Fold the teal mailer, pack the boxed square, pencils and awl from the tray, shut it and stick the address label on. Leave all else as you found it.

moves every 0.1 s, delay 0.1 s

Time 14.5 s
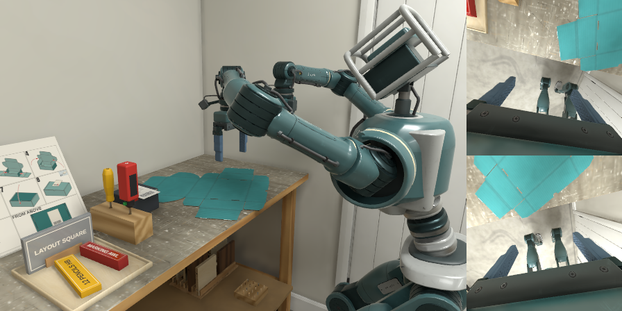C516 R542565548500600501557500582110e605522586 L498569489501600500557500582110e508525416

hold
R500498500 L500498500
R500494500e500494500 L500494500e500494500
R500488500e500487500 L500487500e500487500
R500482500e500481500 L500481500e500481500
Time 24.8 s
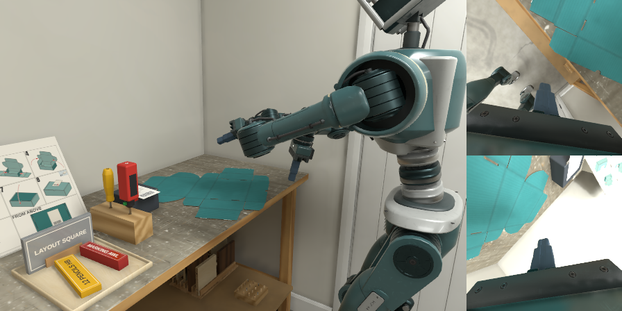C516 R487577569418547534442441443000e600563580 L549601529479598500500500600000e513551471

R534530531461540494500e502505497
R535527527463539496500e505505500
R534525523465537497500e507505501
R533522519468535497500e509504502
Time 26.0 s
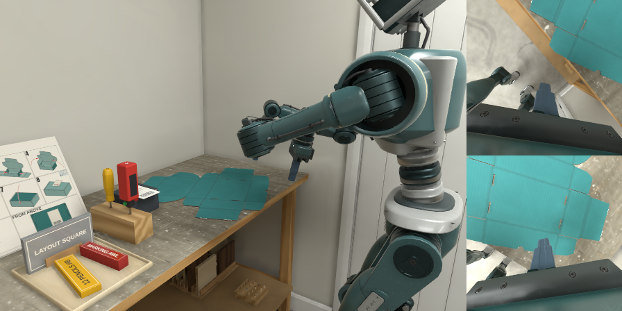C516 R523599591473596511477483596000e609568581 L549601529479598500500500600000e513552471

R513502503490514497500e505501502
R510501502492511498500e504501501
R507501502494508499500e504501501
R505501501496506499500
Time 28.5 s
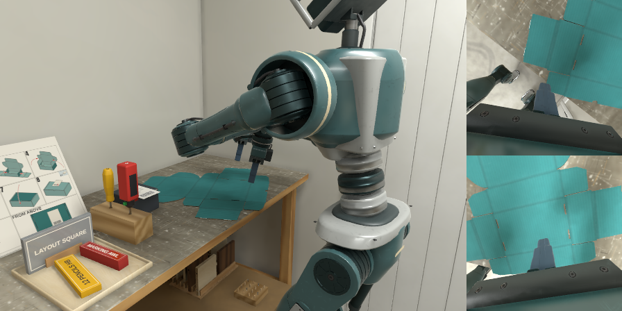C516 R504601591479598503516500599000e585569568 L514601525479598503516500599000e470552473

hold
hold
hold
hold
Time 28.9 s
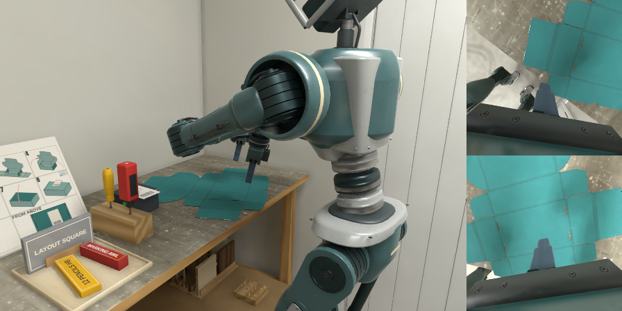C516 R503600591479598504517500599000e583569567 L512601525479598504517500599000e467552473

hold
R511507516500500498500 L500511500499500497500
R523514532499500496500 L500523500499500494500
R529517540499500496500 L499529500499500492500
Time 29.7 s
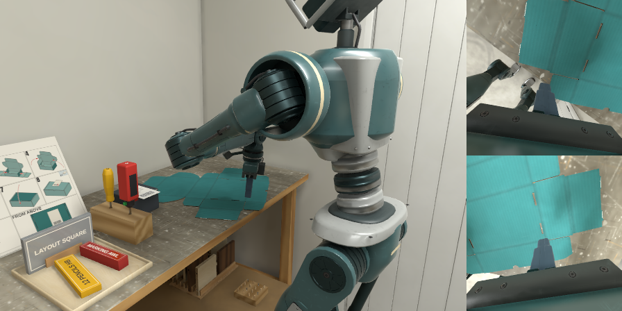C516 R518609612487599502516500599000e588566571 L512615525493600501517500599000e467558468

R528517538499501495500 L500527500499500495500e501508493
R527521536500500495500 L500521500499500496500
R523526531500500494500 L499514500
R513530518500500494500 L500510500500500499500
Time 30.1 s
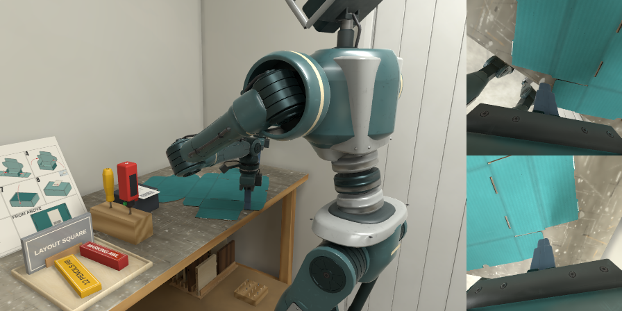C516 R529618627494600500517501599000e586561574 L512625525499600500517500599000e468562465

R504530507500500495500 L500509500
R499524501 L500508500
R499517500 L500507500
R499509500
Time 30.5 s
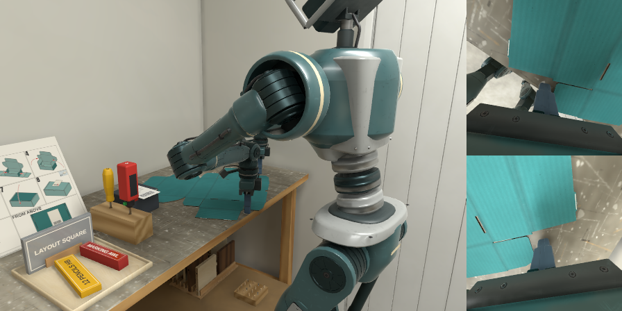C516 R532628631500600500517500599000e577557573 L512629524500600500517500599000e469564464

L500505500
hold
hold
R500504497 L501503503
R500502494 L502501506
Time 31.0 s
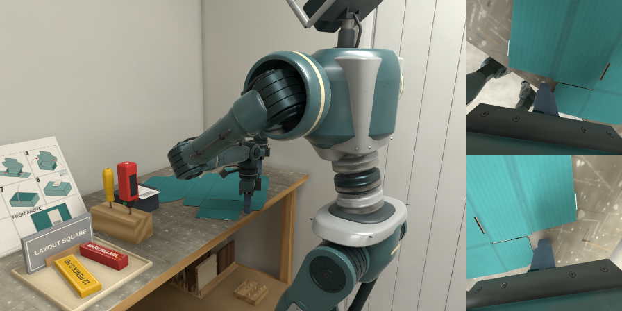C516 R532628631500600500517500599000e576557573 L512629524500600500517500599000e469564464

R499501490 L503501509
R499501489 L503501510
R499501492 L501501508
hold
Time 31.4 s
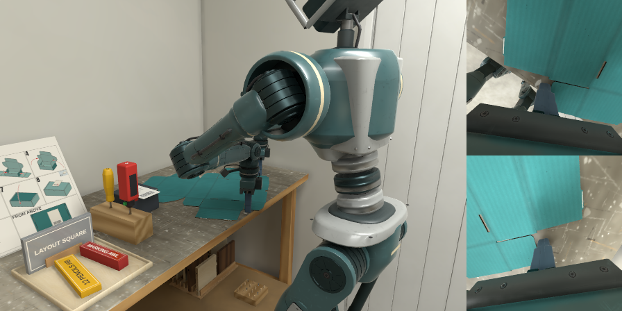C516 R531628628500600501517499599000e581561572 L513629527500600499517501599000e470564466

hold
R500500500 L500500501
R500497500 L500497501
R500493499 L500493501
R500490498 L500489501
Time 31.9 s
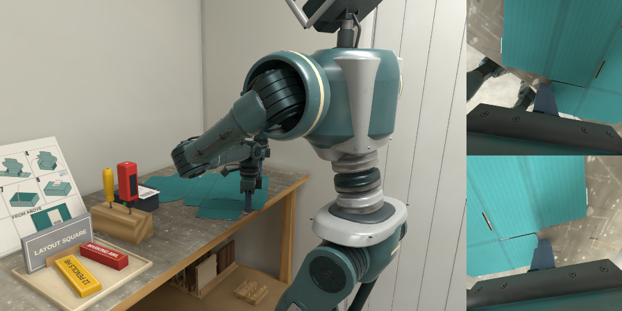C516 R531628627500600500517500599000e582561572 L513628528500600500517500599000e471564467

R499489498 L500488502
R499488497 L500488503
R499487496 L501487505
R499486493499500502500 L502486507501500501500
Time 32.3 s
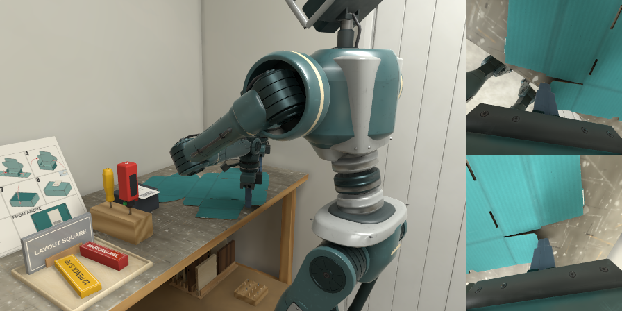C516 R531623626500600501517499599000e584561573 L513624528500600500517500599000e470562467

R498485491500500503500 L502485509501500503500
R498485489500500504500 L502484511501500504500
R498486486500500504500 L503484514502500505500e505488516
R497487483500500505500 L504485518502500505500
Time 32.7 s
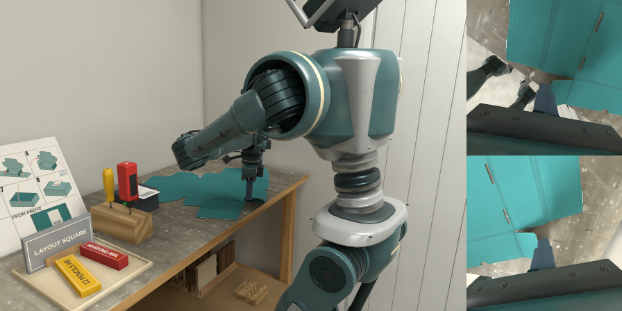C516 R531617623496600501517499599000e589563573 L514618531496600500517501599000e471560471

R496488479500500504500 L504486522501500504500
R496492475500500503500 L505490526501500503500
R495497473499500502500 L505496528
R494504470495500500500 L506503530504500498500
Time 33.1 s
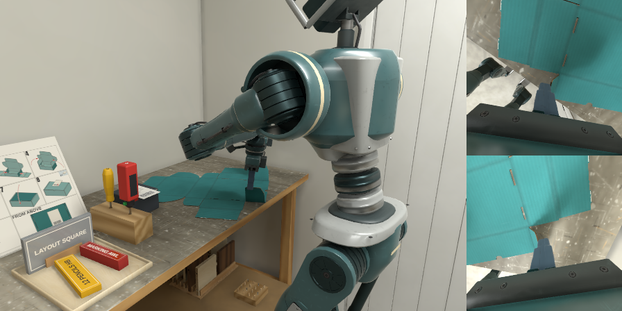C516 R529612615491600502517499599000e596566571 L515612540490600502517500599000e475555479

R494511469491500498500 L506511531507500495500
R494519471489499496500 L505519529510501493500
R495524474487499496500 L504524526511501492500
R496529479487499497500 L503529520511501492500
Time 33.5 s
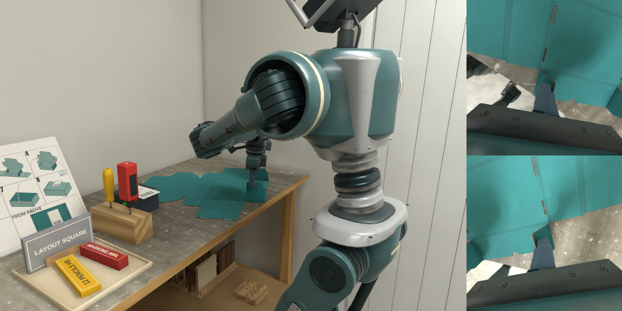C516 R527616602493599492517509598000e595570569 L517616552496599510517491598000e481556483

R498529486489499499500 L502529515511501494500
R499519493493500500500 L501519508
L501507502503500499500
hold
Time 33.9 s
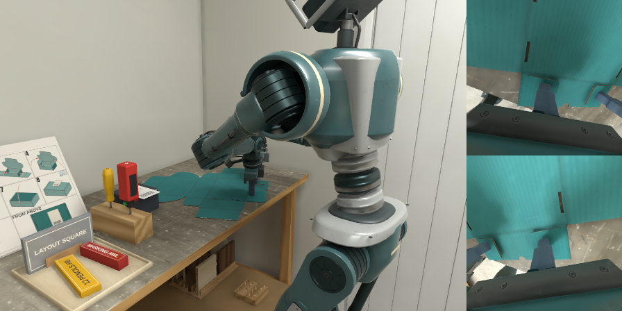C516 R526626596496597476516524596000e590572566 L518626559504597523516477596000e483562480

hold
R501488506504500501500 L499489493497499503500e495491503
R502475513508501503500 L498476486494499506500
R504468519510501504500 L497468482492499507500
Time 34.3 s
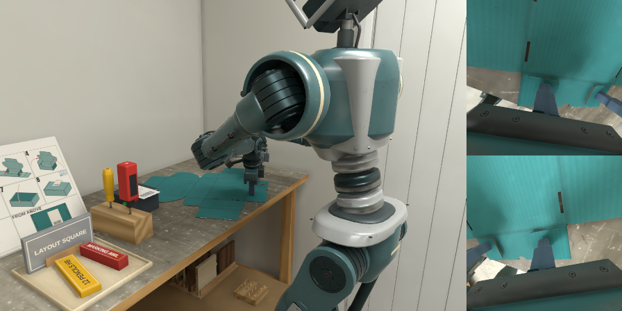C516 R526625596495597478516523596000e591571566 L518625558503597523516477596000e482561480

R504470519511501503512 L498469481490499507512
R503471521513501502500 L500470480488499506500
R503474520513500501533 L501473480488500506534
R503484513508500500500 L501483486492500504500
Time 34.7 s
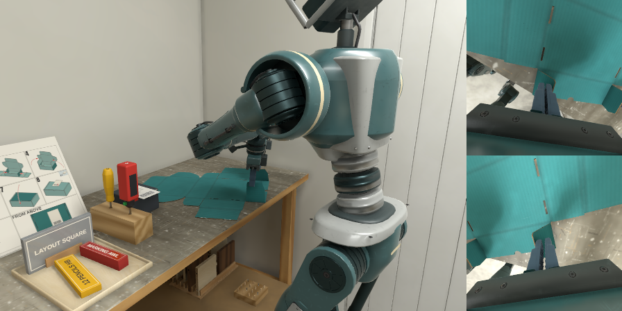C516 R527612604490599494517507598010e596569569 L518612550493599509517492598007e480555483

R501495504503500500500
hold
R500502500500500499492 L500502501499500499493
R500510500499500497500 L500509500499500497500
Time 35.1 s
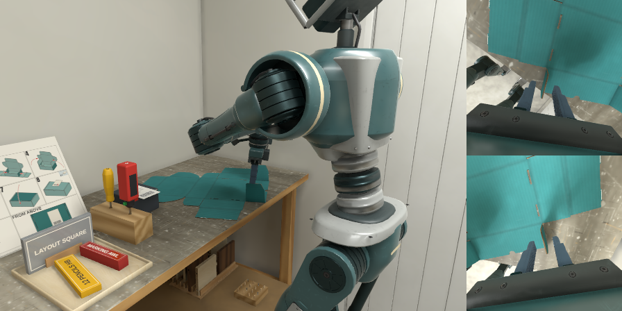C516 R528608608490599502517500599034e598567570 L518608547490599502517499599034e480553484

R500518500499500495500 L500518500499500495500
R499523499499500495500 L499523500499500494500e500508495
R500521500499500495500 L499521500499500495500
R500513500 L500513500499500497500
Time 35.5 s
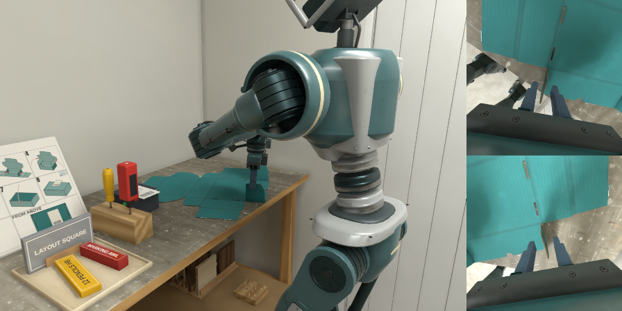C516 R528614608496600500517500599034e595568570 L518614547496600501517500599026e480556483

R500504500
hold
R500500500500500499474 L500500500501500500474
hold
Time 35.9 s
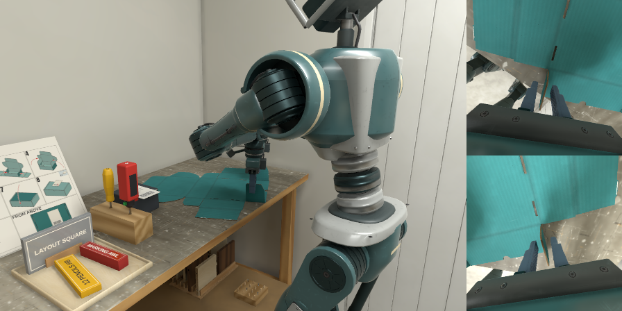C516 R528617608498600500517500599026e593568569 L518618547499600500517500599026e481557482

hold
hold
hold
hold
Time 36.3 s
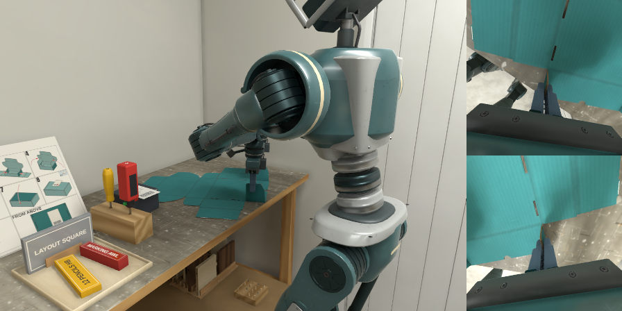C516 R528617607499600499517501599002e592568569 L518617547499600501517499599003e481557482

R501500502
hold
hold
R506500490502507500500 L492500490498506500500
R511500478502514500500 L484500483498512500500
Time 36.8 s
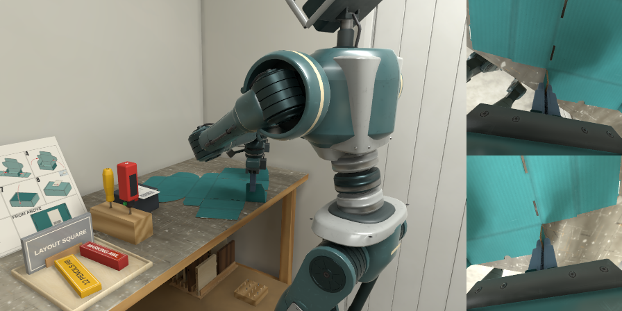C516 R528617607499600499517501598002e592568569 L518617547499600502517498598002e480557482

R513500472501516500500 L482500479499514500500
R512500471500514500500 L483500478499513500500
R509500470500512500500e518510491 L485500478498511500500
R508500469501511500500 L485500477498510500500
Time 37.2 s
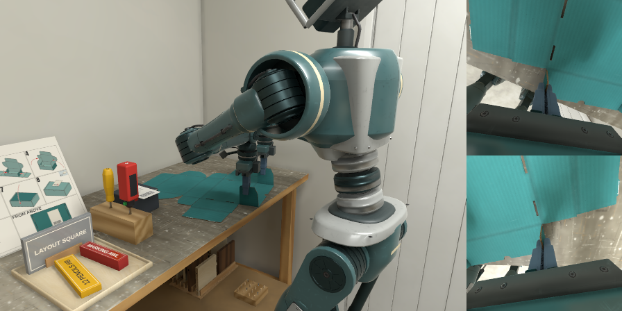C516 R533617595499600500537501593002e600573565 L511617538499600502537498593002e473557475

R507500469501510500500 L487500476499509500500
R506500469500509500500 L488500475499509500500e482496481
R505500469500508499500 L489501474498508501500e484495482
R505500469501508499500 L489501474498508501500e485496481
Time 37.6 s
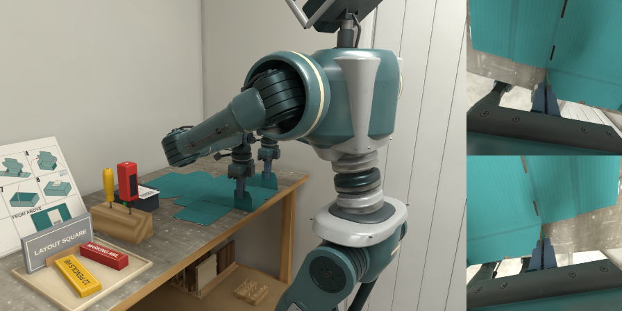C516 R535617581498600500550501587002e606577561 L506617529499600502550499587002e465556467

R506500470501508499500e509503495 L489501474499507500500
R505500472500507499500e509500498 L490501475499507500500
R504500483501505499500e505500499 L493501484498504501500
R503500494 L497501493
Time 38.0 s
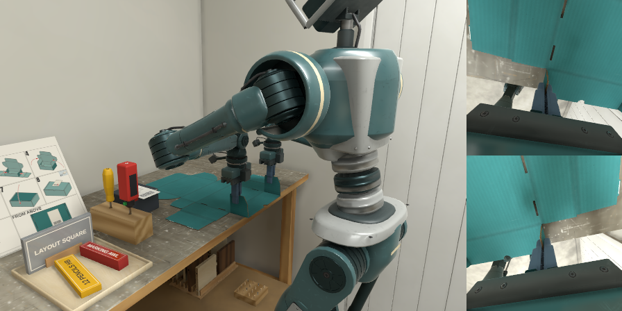C516 R536617569498600499558502581002e609580558 L502617519501600503559498581002e459555457

hold
hold
R501499503501500499514 L498500499499500501514
R501496504 L498496499
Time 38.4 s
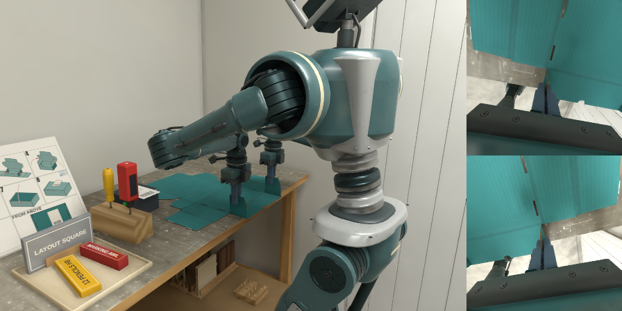C516 R537617568498600500559501581003e610580558 L502617518500600502559499581002e458555457

R500478505504500504500e508485515 L498478501503499505500
R499462510507500508484e514473526 L494462502506499508485
R496469526e505474525 L476469500
R491490542500500500500e490484517 L457489498499500501500
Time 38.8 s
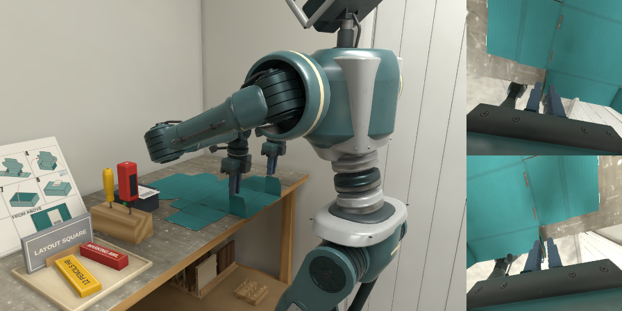C516 R536607572491599506558500581008e613574563 L500607518492599507559499581010e456551457

R483503550 L447502501
R478506549 L447507506
R474509547501500501500 L448509511501500501500
R469512544502500503500 L448511516502500502500
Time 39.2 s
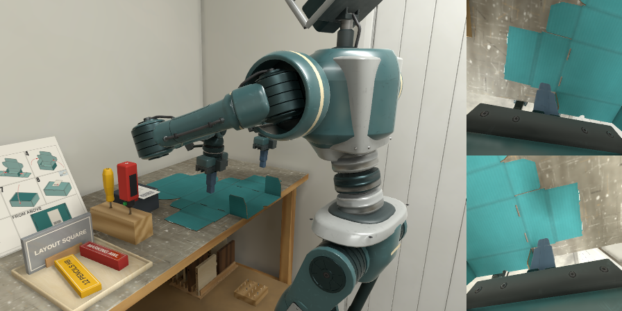C516 R529607592493600505559500581000e605569569 L478608519493600505559500581000e451546449

R466513542503500503500 L449512519502500503500
R465514542503500503500 L450513520503500504500e501497506
R466516541503500504500 L452515520503500504500
R468520538503500504500 L455520518503500503500
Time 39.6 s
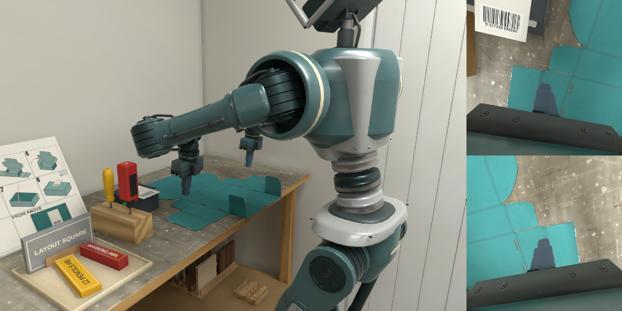C516 R515613610489599507559500581000e590565571 L456613527489599508559500581000e451546449

R478529525 L470529512502500502500
R489536512502499501500 L485535506
R497532503 L497531502
R499521500 L500520501
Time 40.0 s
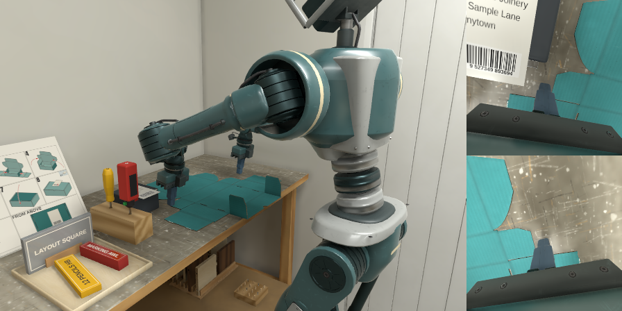C516 R507625619486599509558500581000e575562569 L445626531487599510559500581000e454549453

R500510500 L501510500
R500504500
hold
hold
R499502496500501500500 L503502503
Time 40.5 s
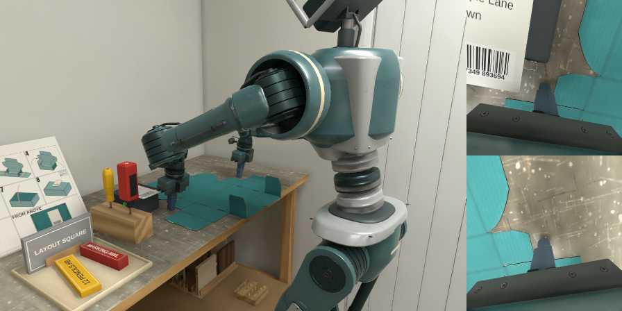C516 R507628619486598510558500581000e574563568 L445629531486598511559500581000e456552454

R498501493 L505501505
R495501490 L507501508
R494501491 L507501508
R496501493 L505501506
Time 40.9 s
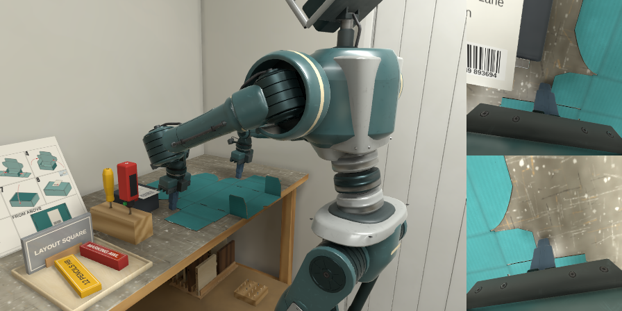C516 R506628616486598511559499581000e575564567 L447629533486598510559500581000e456552455

hold
hold
R499500499 L501500501
R499497499 L501497501
R499493499 L501493501
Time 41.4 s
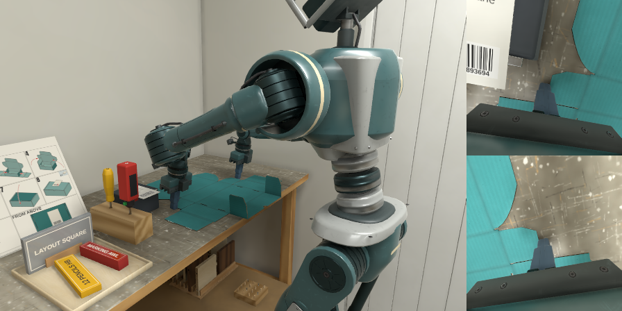C516 R506628615486598511559500581000e575564567 L447629533486599510559500581000e457552456

R499489499 L502489502
R498488499 L502488503
R497487498 L503487504e496491502
R497486497 L504486504
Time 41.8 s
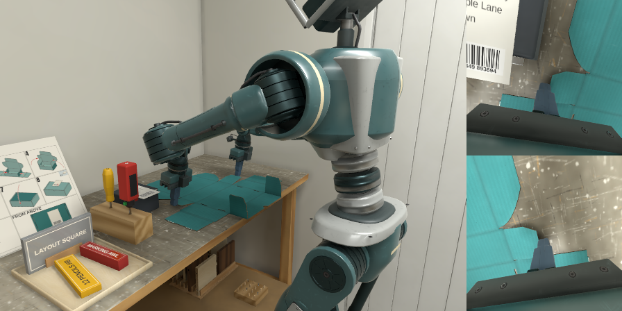C516 R506624615486599510559500581000e575564568 L448625534486599510558500581000e456551456

R496485495 L505485506
R494484493 L505484507
R492484491 L508484510
R491484488 L510484512
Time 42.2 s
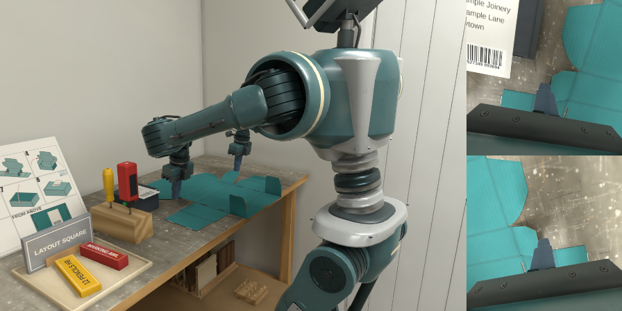C516 R504618613486598511559499581000e576564569 L449619536486598510558500581000e455548457

R489485485 L512484516
R487487483 L514486518
R484491480 L516491521
R483496477 L517496523
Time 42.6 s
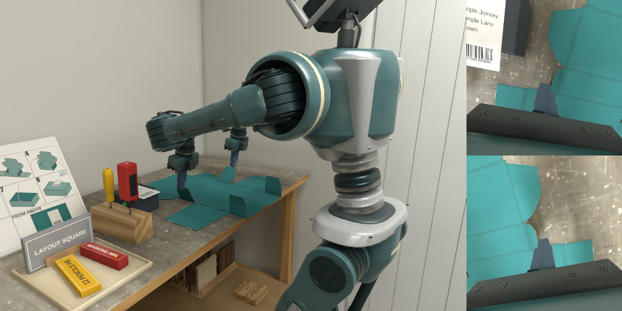C516 R500611607486598511559500581000e575563568 L454612542486598510559500581000e456545462

R481505474496499502500 L518503525503500498500
R480514473493499504500e492505492 L519511526507500495500
R481520476491500506500 L518519524509500494500
R484524479491501507500 L515524521509500493500
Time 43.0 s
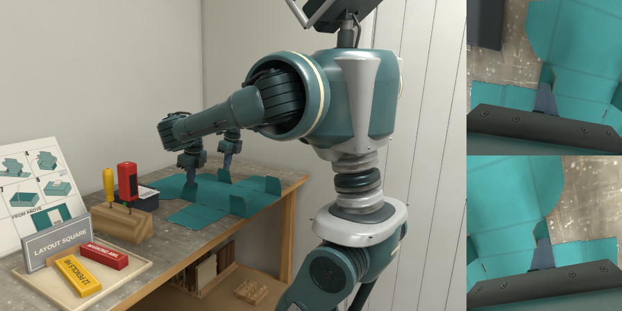C516 R492614596482598504558507581000e571565565 L461615553491598516558492581000e462547470

R488528484491501508500 L512529516509500493500
R491528488491500507500 L508529512509500494500e508516498
R496519494494500504500 L504519506506500496500e504509497
R499507498498500502500 L501507502
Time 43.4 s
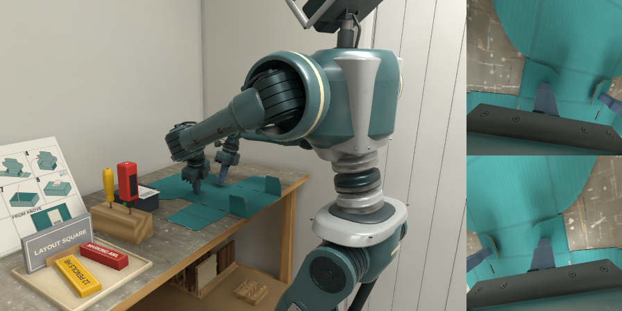C516 R487625590473596491557523579000e569568561 L466626559499596528557477579000e467554471

R500501500 L500501500501500500500
R500501500
hold
hold
R504488505503500498500 L496489495497500502500
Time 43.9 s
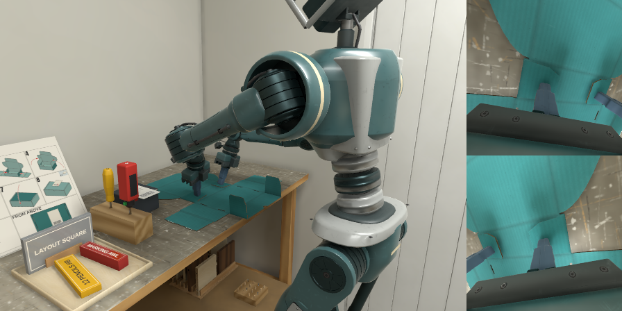C516 R487626590472596491557524578000e569569561 L466626559500595530557476579000e467555470

R508475511505500496500 L492476489494500504500
R511467516507500494500 L489467485493500505500
R512467516508500493500 L489466484492500506500
R512465517510499493500 L487465483490500507500
